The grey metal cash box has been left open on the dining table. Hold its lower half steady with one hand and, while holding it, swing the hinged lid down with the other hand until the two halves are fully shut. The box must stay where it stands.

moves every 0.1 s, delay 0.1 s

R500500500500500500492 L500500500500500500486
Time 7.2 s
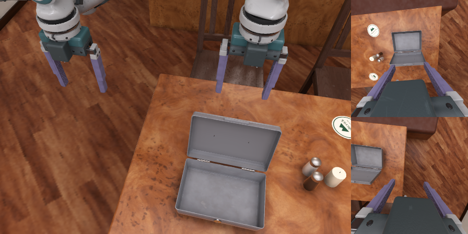C553 R450617358500600500402500519080e399565377 L534608346500600500402500519080e555547397

R506500498498498499500 L499504499499498502500
R516500494496494497485 L497509498497496505473
R526500489493490496500 L494515497495493509500
R532500487490487495478 L491518496493491513465
R533501487489485494500 L491519496493489514500
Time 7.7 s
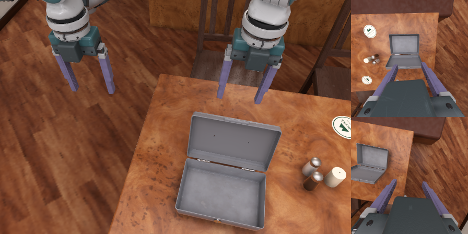C553 R458617355504600494401505510067e402565377 L532612345491599495401492513060e556556400

R531502487489484494488 L494519499493488514470
R528503488489484494500 L495517500492488514500
R525503489488484494500 L495516502492488514500
R522503491488484495500 L496513504492488514500
R520503491488484496500 L498511506493488514500
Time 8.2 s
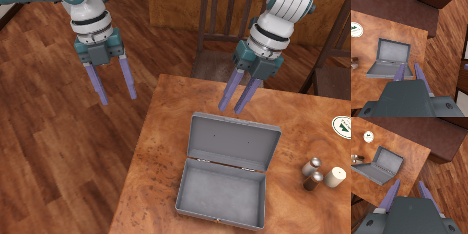C553 R473618349519595476404514477050e408565377 L529622345468591475406466494026e551584413

R519503493488484496500 L499509507493489515500
R517503493488484496500 L499507508493489514500
R515503494489484496500 L500505510492489514500
R514502494489484496500 L501503512492488514500
R513502495488485496500 L503501513492489515500
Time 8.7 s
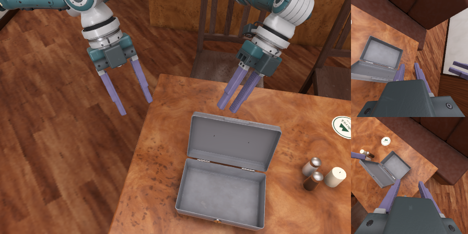C553 R482620345534588465415512449050e407568378 L529625350453577456421442483026e541596427

R512502496488485496500 L504499514493489515500
R511501497488484496500 L505497515493489514500
R510501497488484496500 L505496517492488514500
R509501497487485497500 L506493519492489515500
R509500498487485497500e492508502 L508491520493489515500
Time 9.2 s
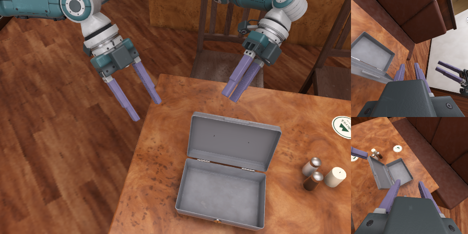C553 R487620343549577459433504426050e403570378 L531623358447556437442421478026e530601439

R509499498487485497500e491507502 L510488520493489514500
R507500499488485496500e490507502 L510487521492489514500
R506500499488485496500e490505502 L511485522492489515500
R506499500487485497500e490505502 L512482523492489515500
R506498501487485497500 L513479524492489515500
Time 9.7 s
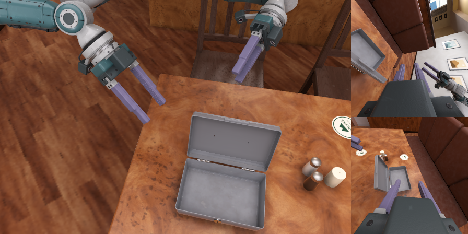C553 R491620343564564458454489412050e398573379 L537616369450533420468407481026e520602446

R506497501487485496500 L514477525492489515500
R505497501487485496500 L514476524492489514500
R505497501488486496500 L515476523492490513500
R503498502490489497500 L513478519494492511500
R502498501492492498500 L510482515495494509500
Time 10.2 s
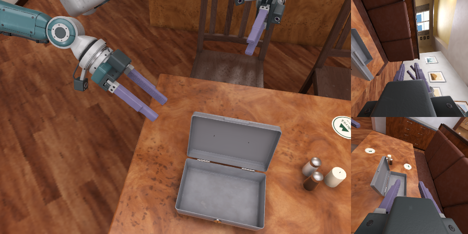C553 R493619344578551463475472407050e395574380 L544604381460511409493401490026e515601452

R501499501495494499500 L506488509497496506500
L503494504
hold
R500500500
hold
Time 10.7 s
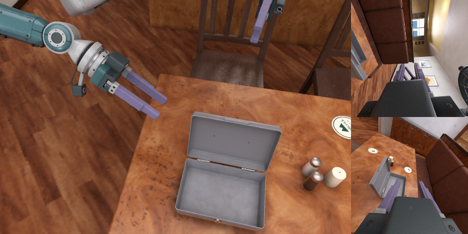C553 R493618344580549465479468408050e394573379 L546601383463507407499400493026e514600453

L500501500
R500502500 L500503500
R500506500e500507501 L500506500e500505500
R500511500e500512500 L500510500e500510501
R500515500e500516500 L500515500e500516501
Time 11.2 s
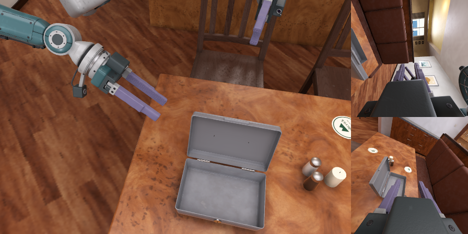C553 R493621344580549465479468408050e394576380 L546603383463507407499400493026e514602453

R500518500e500519500 L500518500e500519500
R500522500e500522500 L500522500e499522500
R500525500e500525501 L500525500e499523500
R500528500e501527501 L500528500e499524499
R500526500e501525501 L500527500e499523499
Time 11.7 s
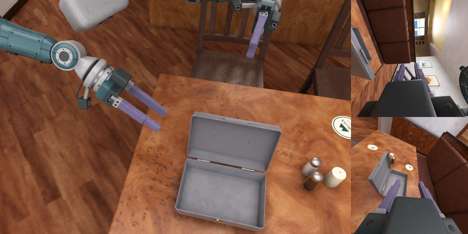C553 R493632344580549465479468408050e394587380 L546615383463507407499400493026e514613453

R500523500e500522500 L500523500e500522500
R500522500e500522500 L500522500e500523500
R500522500e500522500 L500521500e500522500
R500521500e500522500 L500521500e500522500
R500521500e500521500 L500522500e500521500
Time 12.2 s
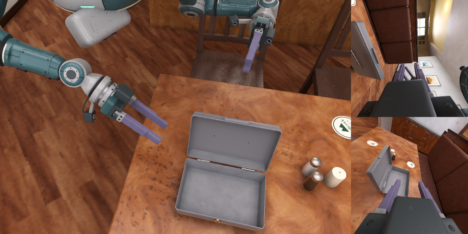C553 R493644344580549465479468408050e394599380 L545627383463507407499400493026e514624452

R500521500e500521500 L500522500e500521500
R500521500e500521500 L500521500e500521500
R500521500e500521500 L500520500e500521501
R500522500e500522500 L500522500e500522500
R500522500e500522500 L500522500e500522500
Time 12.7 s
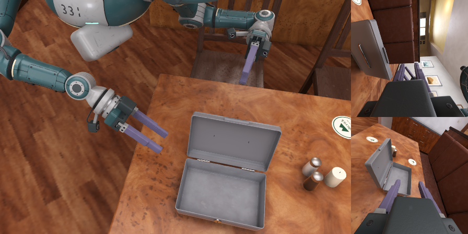C553 R493655344580549465479468408050e394610380 L546638383463507407499400493026e514635453

R500521500e500521500 L500521500e500522500
R500521500e500521500 L500521500e500522501
R500523500e500522500 L500523500e500523500
R500522500e500522500 L500522500e500522500
R500523500e500523500 L500523500e500522500
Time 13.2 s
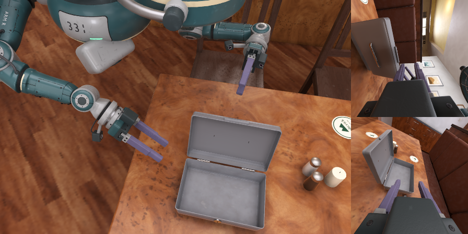C553 R493666344580549465479468408050e395621380 L545649383463507407499400493026e514646452

R500522501e500522500 L500522500e500522500
R500523500e500522500 L500522500e500522500
R500522500e500522500 L500522500e500522500
R500522500e500523500 L500523500e500522500
R500521500e500522500 L500522500e500522500
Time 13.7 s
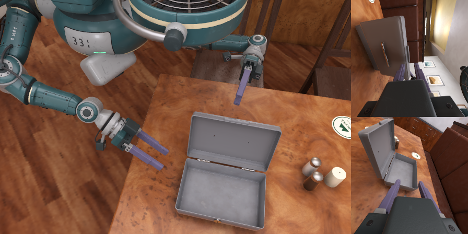C553 R493677344580549465479468408050e395632380 L545660383463507407499400493026e514657452

R500521500e500521500 L500521500e500522500
R500522500e500522500 L500521500e500522500
R500521500e500521500 L500521500e500522500
R500522500e500522500 L500522500e500522500
R500521500e500521500 L500522500e500522500
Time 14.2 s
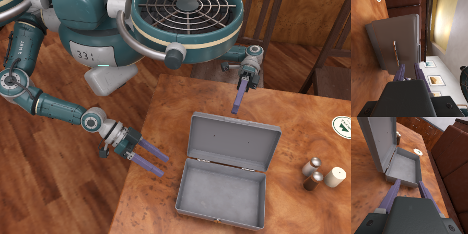C553 R493688344580549465479468408050e394643380 L545671383463507407499400493026e514669452

R500522500e500522500 L500521500e500522501
R500520500e500521499 L500519500e500522501
R500516500e499518499 L501516500e501521502
R500511500e499513499 L501512500e500515501
R500507500e500508500 L500507500e500509501
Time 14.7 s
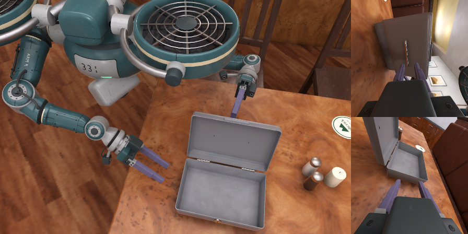C553 R493697344580549465479468408050e394652380 L546680383463507407499400493026e514679453

Re500503500
hold
L500501500
hold
hold
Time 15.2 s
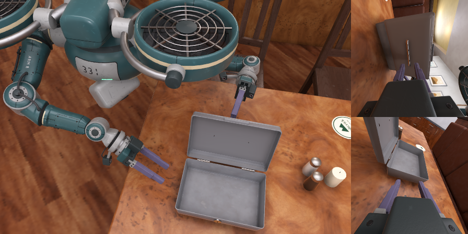C553 R493697344580549465479468408050e394653380 L546680383463507407499400493026e514679453

R502503499 L500501498
R511512496 L499503491
R521522494 L497505484
R524524494 L496504479499499499500
R520519495 L495503478
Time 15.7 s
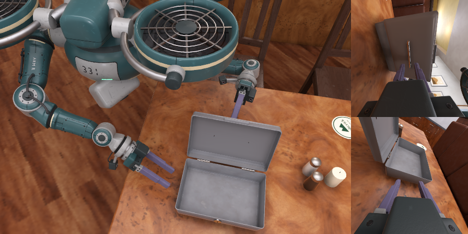C553 R500704342580549465479468407050e403656380 L545682378463507407498400493026e514681451

R514512496 L495502479500500500500
R510507498 L495502481
R507504498 L497501484
R505502499 L497500486
L497498487
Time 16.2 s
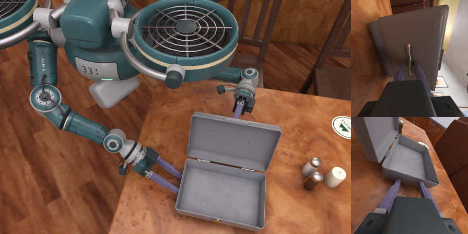C553 R504708341580549465479468408050e410657381 L542682369463507407498400493026e514684447

R504498500500500499500 L498495485
L498493484
L497493484500500500474
L497495484
L497496486
